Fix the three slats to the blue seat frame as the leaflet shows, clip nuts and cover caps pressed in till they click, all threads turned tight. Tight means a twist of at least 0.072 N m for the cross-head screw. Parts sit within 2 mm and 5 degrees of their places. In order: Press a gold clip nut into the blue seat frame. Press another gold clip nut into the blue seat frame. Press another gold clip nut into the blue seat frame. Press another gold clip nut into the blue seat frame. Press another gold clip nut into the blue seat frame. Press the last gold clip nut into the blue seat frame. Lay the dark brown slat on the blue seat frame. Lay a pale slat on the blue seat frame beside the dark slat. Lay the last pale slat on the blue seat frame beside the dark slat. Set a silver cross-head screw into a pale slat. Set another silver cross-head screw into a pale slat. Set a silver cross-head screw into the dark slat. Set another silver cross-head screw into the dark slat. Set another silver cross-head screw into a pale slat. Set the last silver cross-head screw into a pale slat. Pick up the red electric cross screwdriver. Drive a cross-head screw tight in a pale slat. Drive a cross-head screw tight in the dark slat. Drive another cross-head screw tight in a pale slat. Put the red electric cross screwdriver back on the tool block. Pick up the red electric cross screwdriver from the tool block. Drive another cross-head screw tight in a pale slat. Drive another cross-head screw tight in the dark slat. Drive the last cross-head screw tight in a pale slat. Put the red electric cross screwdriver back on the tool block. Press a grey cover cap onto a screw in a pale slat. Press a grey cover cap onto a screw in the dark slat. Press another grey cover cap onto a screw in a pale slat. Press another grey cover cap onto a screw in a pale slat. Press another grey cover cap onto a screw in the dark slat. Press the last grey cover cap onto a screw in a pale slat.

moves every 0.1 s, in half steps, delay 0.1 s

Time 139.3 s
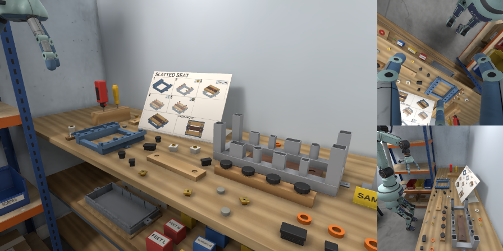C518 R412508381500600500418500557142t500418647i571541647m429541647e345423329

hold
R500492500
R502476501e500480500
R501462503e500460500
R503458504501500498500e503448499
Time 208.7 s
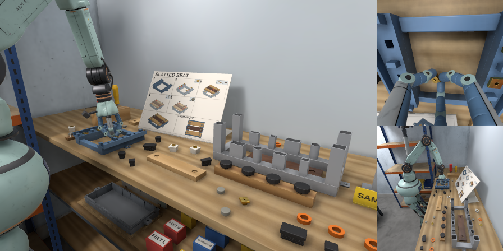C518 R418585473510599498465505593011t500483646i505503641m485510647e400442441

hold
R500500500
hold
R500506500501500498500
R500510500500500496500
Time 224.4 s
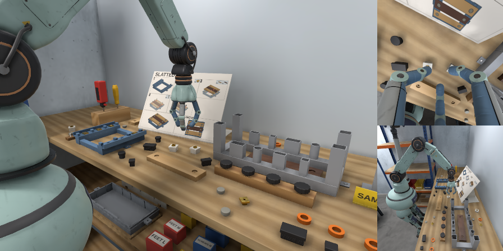C518 R496567449500600500579500439040t500472646i524514647m476514646e457443400

B500482501
B500486501
B500491500
B500495500
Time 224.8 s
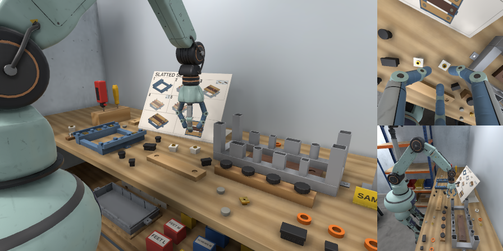C518 R501567445500600500580500439040t500472646i524514647m476514646e464443395

hold
hold
hold
hold
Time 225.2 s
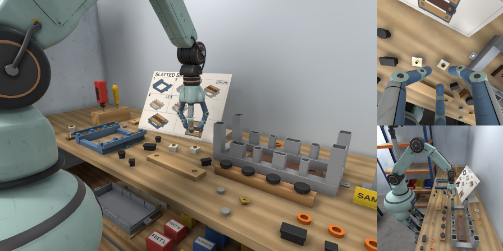C518 R502567444500600500580500439040t500472646i524514647m476514646e465443394

hold
R509480500501498498500
R521458499503496499500
R541438498505492498500
R562430498507488495500
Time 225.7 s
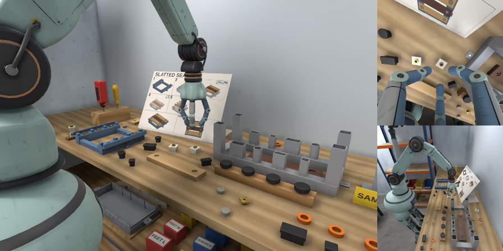C518 R504562444501600501580500441040t500472646i524514647m476514646e464441392

R587442497511484492500
R605460497512480490500
R616480496513478488500
R623492497513476487500
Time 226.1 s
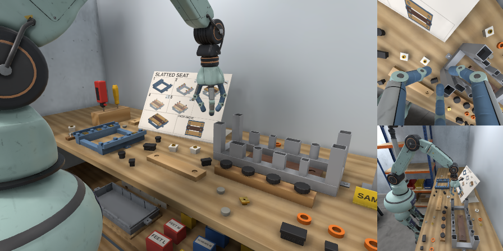C518 R521550444505599508587499450040t500472646i524514647m476514646e468439386

R625500496513476487500
R625502496514476485500
R621504496513476484500
R616506496513478484500
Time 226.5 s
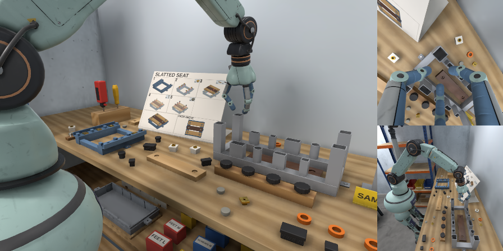C518 R548549443512597520594495466040t500472646i524514647m476514646e480446384

R608520499510480485500
R599536499510482485500
R588556500509484487500
R580572498509486487500
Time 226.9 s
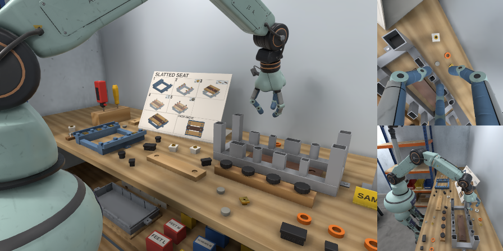C518 R572553442518594529597487481040t500472646i524514647m476514646e492459383

R573586501508488488500
R563590505505490489500
R545576509504492493500
R525552513503496495500
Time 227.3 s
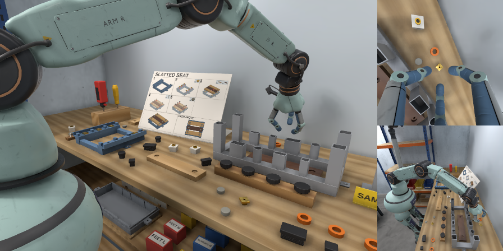C518 R588570442523591535597480489040t500472646i524514647m476514646e503480383

R509528509
hold
hold
hold
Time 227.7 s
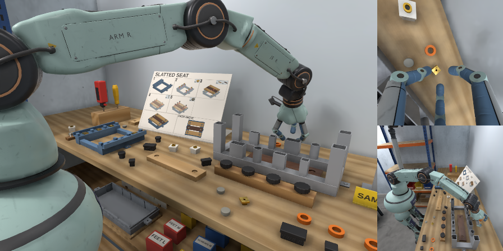C518 R592577444524590537597478491040t500472646i524514647m476514646e505488384

hold
R504514504500494500500
R509530509500488500500
R512540513500486500500
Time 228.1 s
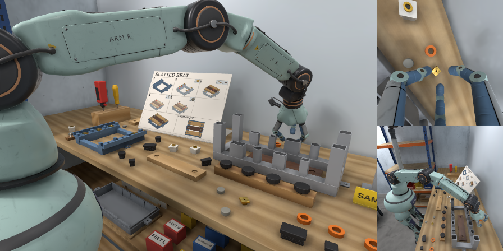C518 R592580444522590537597478495040t500472646i524514647m476514646e506493384

R512538513500488500500
R508530511
R504520506
R500508504
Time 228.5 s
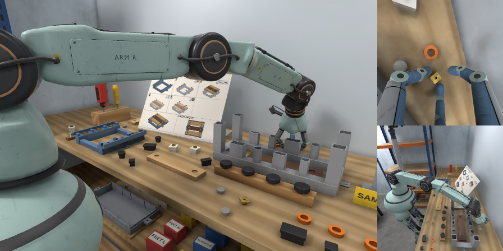C518 R594586447520590538598478500040t500472646i524514647m476514646e507507384

hold
hold
R502500501t500499501
Rt500504501i495497500m504497501
Rt500511501i489494500m510494501
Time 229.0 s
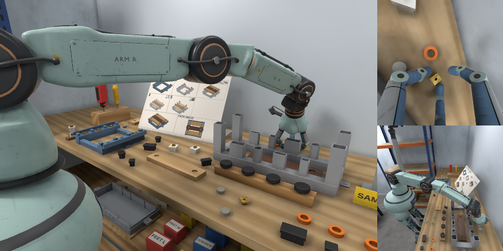C518 R594586447520590539598478500040t500472646i524514647m476514646e507507384

Rt500512500m510494500
Rt500502499i497498499m503498499
Rt500505498i493496497m507496497
Rt500506497i493496496m509494495
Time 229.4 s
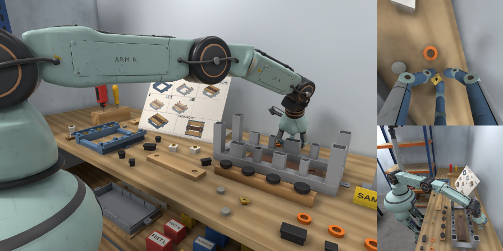C518 R594587447520590539598478500022t500480647i515509646m483510647e507507384

Rt500507497
Rt500507498i495498498
Rm505492497
R500498500t500507498
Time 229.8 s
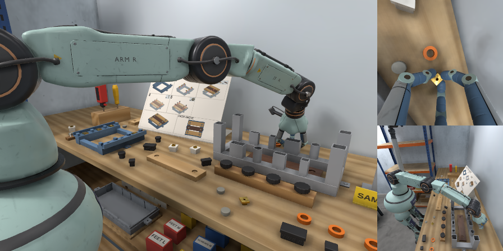C518 R594587447520590539598478500014t500483646i508505643m486511646e507507384

R496484494i499499500m505491497
R488464489500496500500t500507497m506491496
R469434486495488497500i499499499m507490495
R449410490489480495500
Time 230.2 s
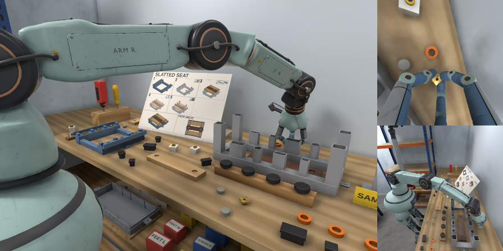C518 R591579445520590538597477504013t500483646i507504643m486511646e506493384

R434396498487472495500t500508496i498499499m507489495
R424398504484466496500
R420412507482462495500
R415426509480458495500
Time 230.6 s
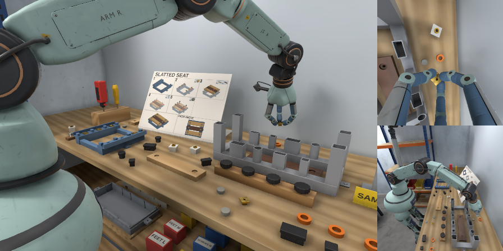C518 R576558445516593533592474529012t500483646i505503642m486510646e496467384

R413448508480456495500
R411468508481456497500
R401484510480450499500
R390494514479442498500
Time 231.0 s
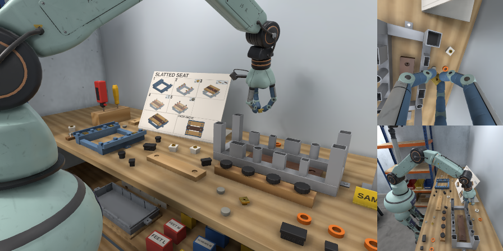C518 R556550447509597524576478561012t500483646i505503642m486510646e485454386

R378498515478436500500i499500499m506488495
R372498514479434503500
R370500513482434504500
R370500513483432507500
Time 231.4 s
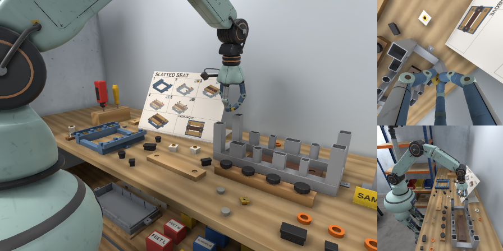C518 R532550450502599513543488589011t500482646i505503641m485509646e477447389

R372500514485432508500
R371500515486432511500
R369500515487432513500
R369500515488432514500
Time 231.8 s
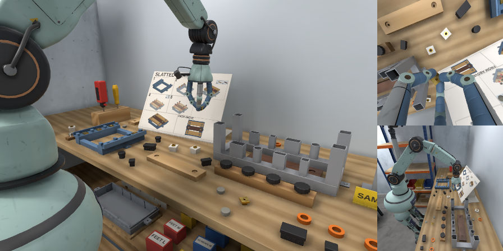C518 R504550453492600500494499600011t500482646i504503641m485509646e466442392

R372500514489434517500
R372500514492434521500
R369502515493434523500
R372502514495436524500
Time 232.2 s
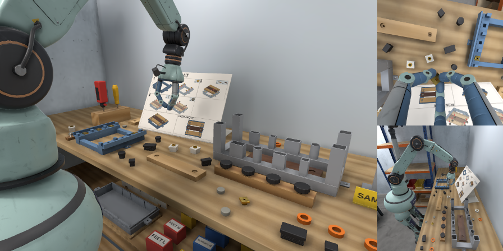C518 R472550456482597486441501581011t500482646i504503641m485509646e453441399

R378510515497438523500
R388520513499444524500
R402538511500452522500
R417556509499460520500
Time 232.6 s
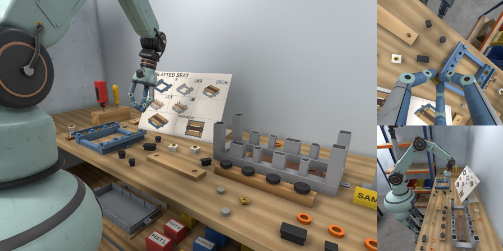C518 R447554458475594475414490549011t500482646i504503641m485509646e445445406

R426576509499466520500
R434584507500470518500
R451572500503478513500
R469552495503488508500
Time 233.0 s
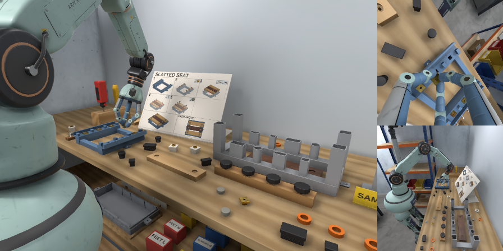C518 R434569459471590468407480530011t500482646i504503641m485509646e442453414

R484526496
R496508500
R502500501
hold
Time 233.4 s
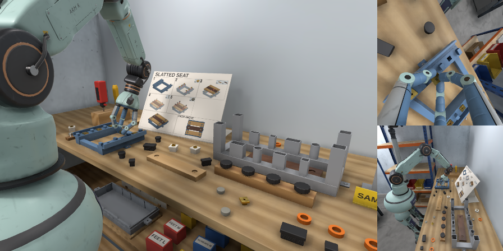C518 R431574459470590468406478527011t500482646i504503641m485509646e441457417

R500500500501498498500
R500506500501496494500
R500514500504494488500
R500518500505492487500
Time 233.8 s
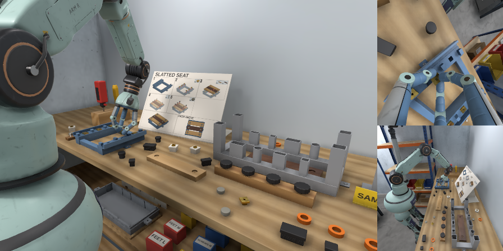C518 R431575459473591468405481525011t500482646i504503641m485509646e440457417

R498518499505492489500
R500516500
R500512500
hold
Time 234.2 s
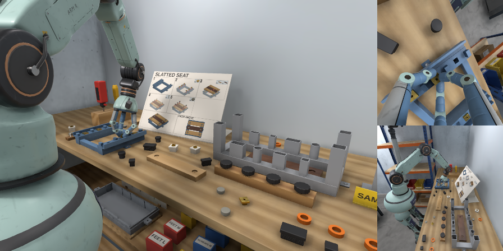C518 R431579459480593470403486520011t500482646i504503641m485509646e438458418

Rt501509496i501500500m505489496
R500504500498500499500
hold
hold
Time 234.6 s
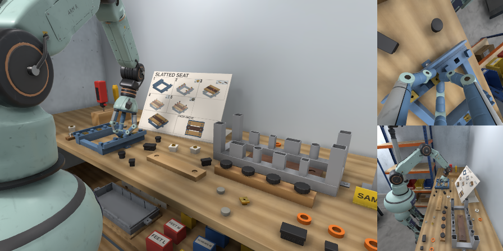C518 R431579459480593470403486520012t500482646i505503641m485509646e438458418

R499502497
R499500497
hold
R496502498
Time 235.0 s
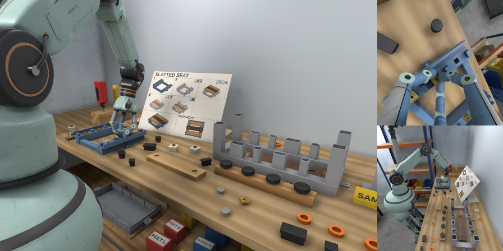C518 R431579459480593470403486520012t500482646i505503641m485509646e438458418

hold
R498504499
hold
R501504498500500500500
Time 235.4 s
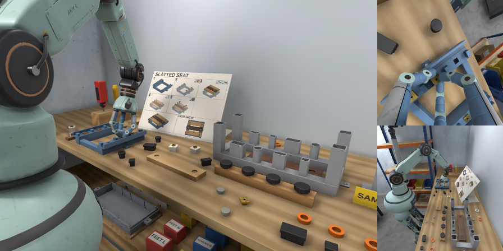C518 R431579459480593470403486520012t500482646i505503641m485509646e438458418

hold
hold
R500500500500500500500
hold
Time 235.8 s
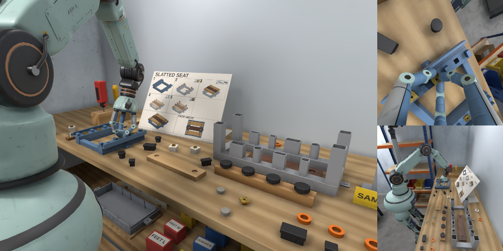C518 R431579459480593470403486520012t500482646i505503641m485509646e438457417

hold
hold
Rt501508496m506493497
Rt500503499m502496499
R498502499t500499500m499500500
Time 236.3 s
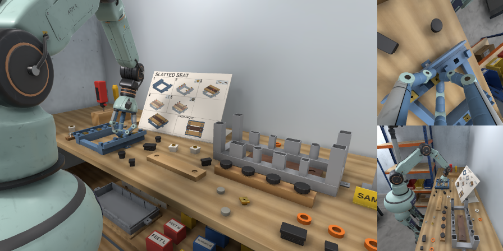C518 R431579459480593470403486520012t500483646i505503641m485510646e438457417

Rt500497500i503502500m497501500
Rt500496500i505503501m495502500
Rt500493500i511506503m492503500
Rt500492500i512506504m491504501
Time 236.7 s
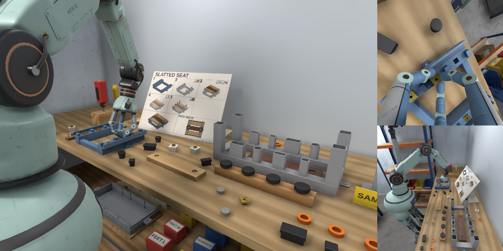C518 R431579459480593470403486520019t500480646i510506642m483511645e438457417

Rt500491501i510506504m491504502
Rt500491502i507504503m497501501
R501500498t500491502m501499500
R500498500i503501501
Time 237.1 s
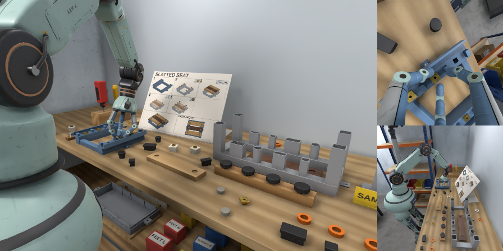C518 R431579459480593470403486520033t500477645i520512646m476514647e437457417

R500494500t500491503m502499500
R502492501t500491503i501501500
R502488501506500496500
R503486499514500489500t500498502i497499500m503498500
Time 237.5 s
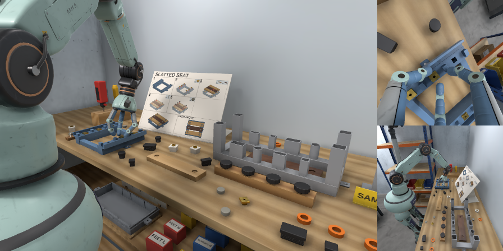C518 R430577459481594470403486520036t500473646i522512646m478513647e437457417

R503490499520500488500t500511500i491495500m510495500
R504496500522500487500t500514499
R504498502521500486500t500510499i496497500m505497500
R502500501521500486500t500506500i497498500m503498500
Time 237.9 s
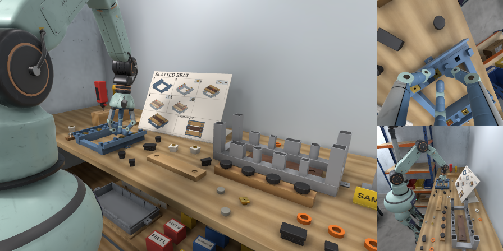C518 R432576460491599486402494519018t500482647i514508647m486508647e435448411

R503500499521500486500t500503499i496497498m505497498
R504500500520500488500t500502500i498499500m501499500
R503500499513500491500
R500500500506500496500
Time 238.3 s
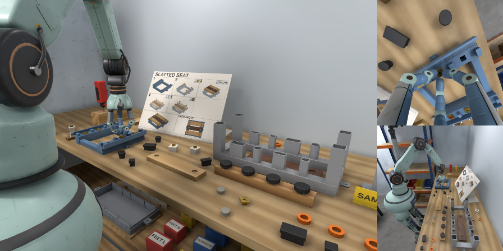C518 R432576460499600499402499518012t500485646i512507646m488507646e433444408

hold
hold
R500504500
R500508500
R500510500
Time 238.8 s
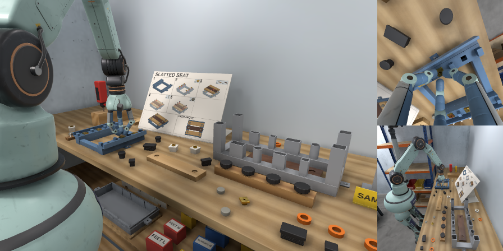C518 R432576460500600500402500518013t500485647i512507647m487507647e432444408

R500510500
R500510500
R500510500
R501516498
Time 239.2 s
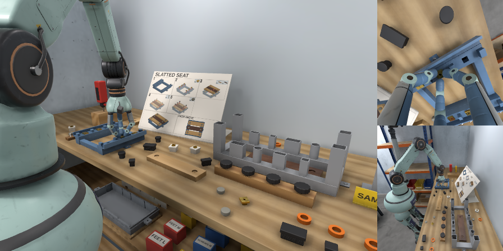C518 R432578460500600500402500518013t500485647i512507647m488507646e432445409

R501520498
R502520496
R502518496
Rm497501503
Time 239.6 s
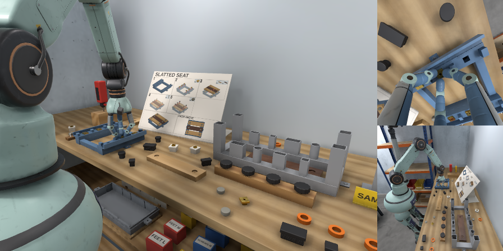C518 R432579460500600501402500518012t500485647i513507647m489507644e432445409

Rm497501504
R502516496t500494500i506504500m490505504
R502506496t500488500i511507500m484508504
R503496495t500487500i511507500m482509504
R510488489498502499500t500492500i508504500m482510504
R522484478498506499500t500493501i506503501m496503500
